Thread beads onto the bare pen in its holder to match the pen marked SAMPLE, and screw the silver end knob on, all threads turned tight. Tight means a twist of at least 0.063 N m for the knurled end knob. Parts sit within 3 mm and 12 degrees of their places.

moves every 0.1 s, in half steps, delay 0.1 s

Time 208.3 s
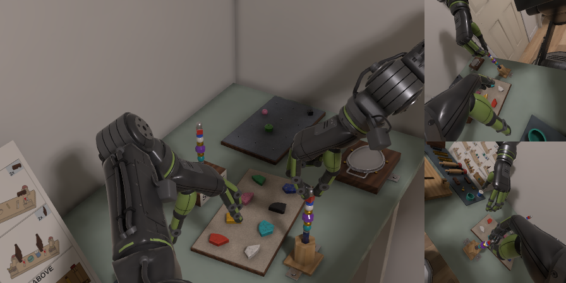C535 R539656435501600499408501539003t514539624i524556625m507557625r490540560l479539555e616591474 L494663423501600500410501456096t515512623i521394624m504394625r487393622l472396602e490630346

R502500499500604500500t504513496i498495498m499491496r500501497l500501498e411458443
R502500499499604498500e413460435
R503500498501604497500t508513496i498497499l500501498e420466430
R502498499501604497500i498493498m500497499r499501499
R500498500501604497500
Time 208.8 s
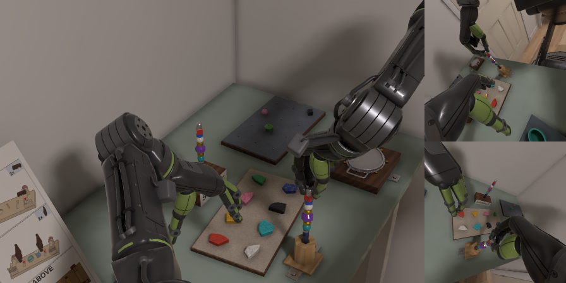C535 R538656434500600499470501595000t511541623i524558625m506550623r490541557l479540552e598582461 L494663423501600500410501456096t515512623i521394624m504394625r487393622l472396602e490630346

R500498500499604498500e443506456
R500498500500596500500t509510497i498491497m500498500r500502499l500501500e455502460
R500500500500580500500e469494463
R500498500500558500500t503511496i499494498e480488465
R500498500500530500500t502511496m499497498
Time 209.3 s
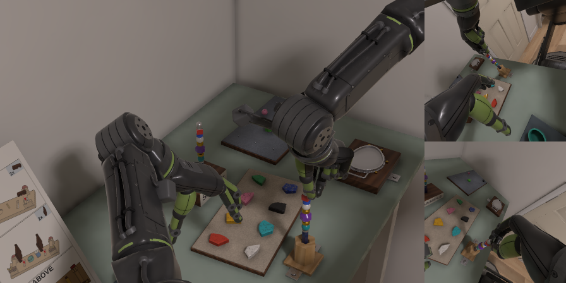C535 R539656434500600500556500583000t514542623i523555625m506551624r490543556l478542551e585582450 L494663423501600500410501456096t515512623i521394624m504394625r487393622l472396602e490630346

Rt502511496i499495498
hold
hold
R498488501
R500478500
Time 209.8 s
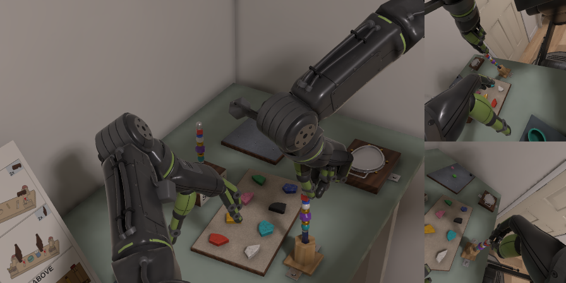C535 R539656434500600500567500575000t514544623i523554625m505551624r490543556l478542551e584580447 L494663423501600500410501456096t515512623i521394624m504394625r487393622l472396602e490630346

R500474500
R500476500
R500484500t501506498i500499500m500496499
Rt501507497i500498499m500496498
R503498501498500501500t500498502i501499501m501498501r500497510l501497508
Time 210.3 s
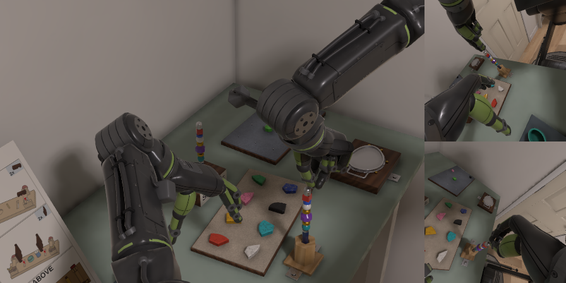C535 R538651434500600500566500575000t515545622i523553624m505552624r490543556l478542551e585578447 L494663423501600500410501456096t515512623i521394624m504394625r487393622l472396602e490630346

Ri501498501
Rt500490502i501507501m501509501r500498506l500499505
R502492499t500479500i501519501m500521501r500500502l500500502
R502484499t500481500i500515500m500519500r500500501l500500501e504490491
R504470500i499512500e510476482
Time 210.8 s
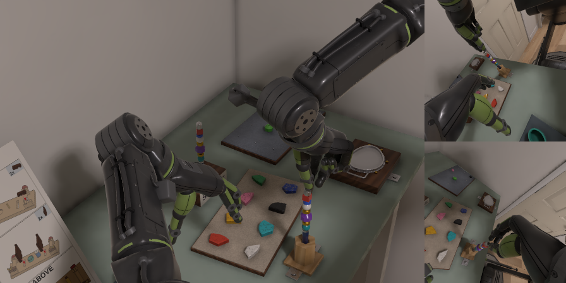C535 R538651434499600500566501575008t515536625i524559626m507560625r490540564l478539558e586578447 L494663423501600500410501456096t515512623i521394624m504394625r487393622l472396602e489630346

R508456497e517466478
R518446495e525464484
R532444491e534466490
R546450487e544458484
R557460485e550456482
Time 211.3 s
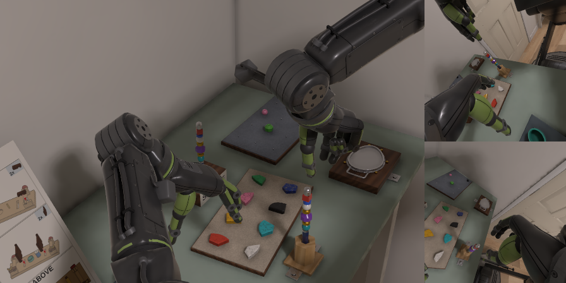C535 R543638433499600499567501575034t515522624i523571626m507571625r490540566l478539559e595567441 L494663423501600500410501456096t515512623i521394624m504394625r487393622l472396602e490630346

R557474485
R548484486
R532490491
R518492495
R510496496
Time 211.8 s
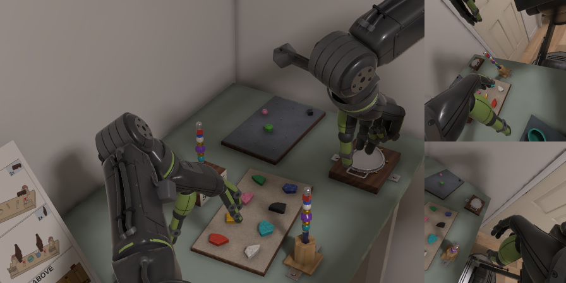C535 R554633430499600500567501575034t515522624i523571626m507571625r490540566l478539559e603562441 L494663423501600500410501456096t515512623i521394624m504394625r487393622l472396602e490630346

hold
hold
R503498501
hold
hold
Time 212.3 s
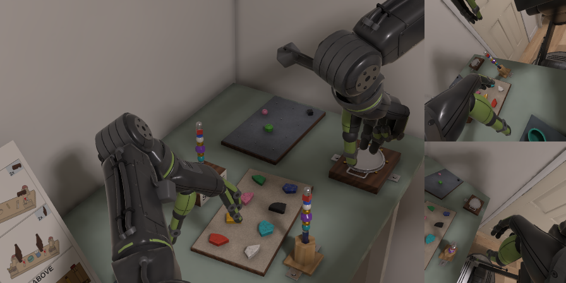C535 R555632429499600499567501575034t515522624i523571626m507571625r490540566l478539559e604562441 L494663423501600500410501456096t515512623i521394624m504394625r487393622l472396602e490630346

hold
hold
hold
hold
hold
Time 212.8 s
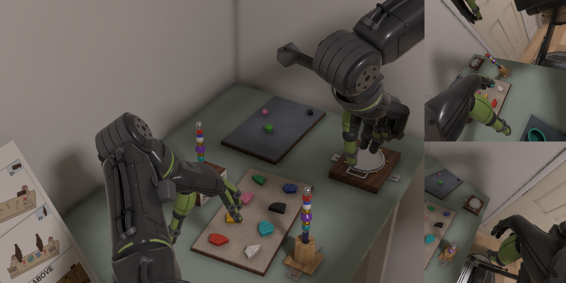C535 R555632429499600499567501575034t515522624i523571626m507571625r490540566l478539559e603562441 L494663423501600500410501456096t515512623i521394624m504394625r487393622l472396602e490630346

done
